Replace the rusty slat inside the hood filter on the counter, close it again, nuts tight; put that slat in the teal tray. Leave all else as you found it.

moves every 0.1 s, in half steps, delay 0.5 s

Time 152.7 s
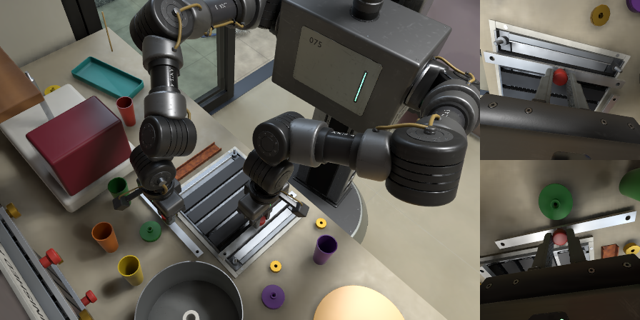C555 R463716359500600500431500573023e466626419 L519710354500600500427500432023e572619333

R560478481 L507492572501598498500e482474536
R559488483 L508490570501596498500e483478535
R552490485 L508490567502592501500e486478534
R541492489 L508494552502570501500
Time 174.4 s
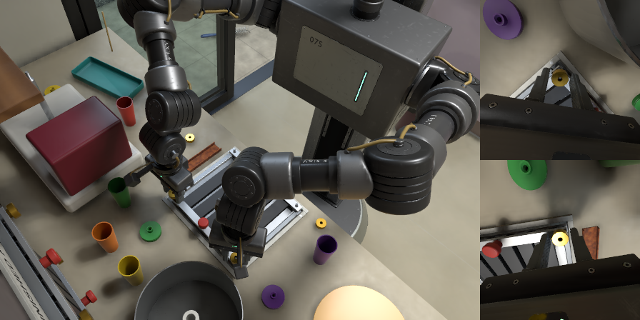C555 R467715373500600500420500560034e459618429 L505715332498600497400498508034e566628334

R500500500500386500500e500500500 L500500500503386502500e499500502
R500498500500386500500 L502500501503386502500e499498502
R500500500501386498500e497502500 L500500500502386504500e501502498
R502500501500384500500 L500500500502384504500e501500498
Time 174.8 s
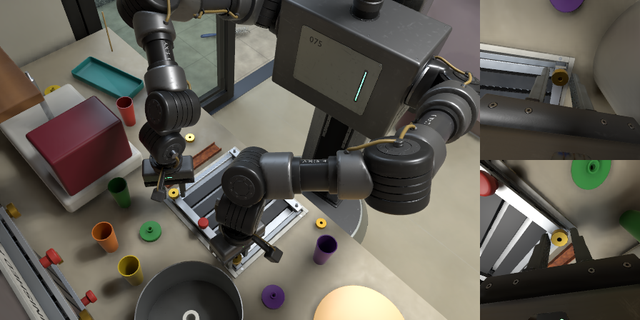C555 R466715373500600500403500476034e459619429 L505715332498600497431496428034e566628334

R500502500500384500500 L500500500502384504500
R500498500500400500484 L500498500500402503484e501512496
R501498498500482500500 L502500501500482500500
R500500500500570500500 L500500500500568497500
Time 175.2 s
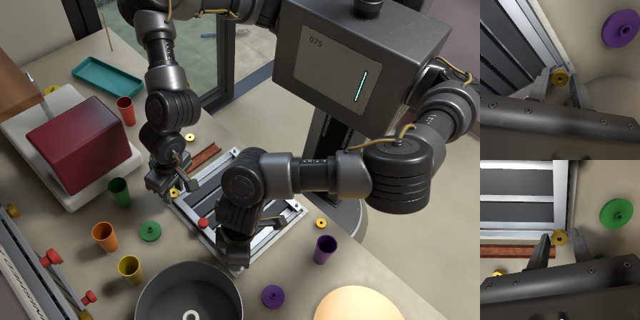C555 R466715373499600500456500410034e459618429 L505715332498600497510497401034e565628334

R500500500500608500500 L500500500500608497500e500476510
R500500500500616500500 L500500500498616496500
R500500500498616499493 L500500500497616498500
R500500500498616499504 L500500500497616498492e496470518
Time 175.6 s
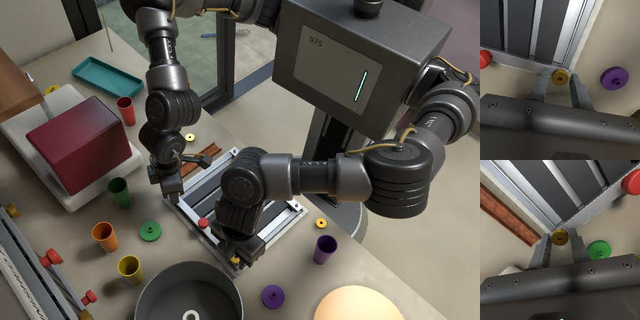C555 R467715373500600500528500404025e461616429 L505715332498600497574499433034e565630333

R500500500500618500500 L500500500495618496500
R500500500500616500500 L500500500495616496500e493482515
R500500500500616500500 L500500500495616496500e499496504
R501500498500616500500e494510501 L500500500497616498500e499498502
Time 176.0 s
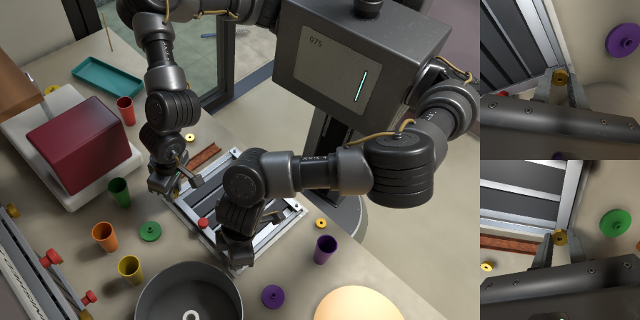C555 R467715373500600500452500413024e458620430 L505715332498600498505498400026e565626335

R498500499500616500500e498502499 L500500500497616498500e500500500
R498500499500614500500e500498500 L502500501498614496500e500502500
R498500499499616502500e500500500 L502500501498616496500e499500502
R498500499499616502500e501498498 L502500501498616496500e499500502
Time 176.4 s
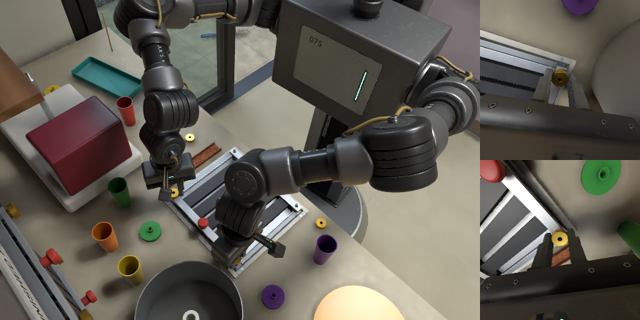C555 R467715373500600500402500482024e455625430 L505715332498600497426497433026e565621338

R498500499500616500500e501500498 L502500501497616495500e497502500
R498500499500616500500e501498498 L502500501497616495500e498500503
R498500499500616500500e501500498 L502500501498614496500e498498503
R498500499500616500500e501498498 L502500501498614496500e499500502
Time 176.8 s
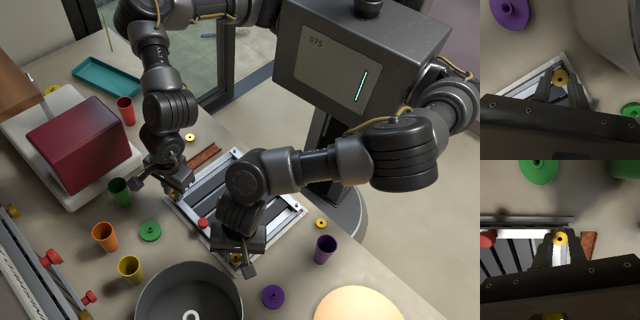C555 R467715373500600500423500564024e454627430 L505715332498600497401498513026e565621338

R497500500500616500500e501500498 L502500501497616495500e496500502
R499500502502616501500e501498498 L502500501497618495500e496498505
R499500502502614501500e501500498 L500500500495614496500e499500502
R499500502500616500500e501498498 L500500500495616496500e500502500
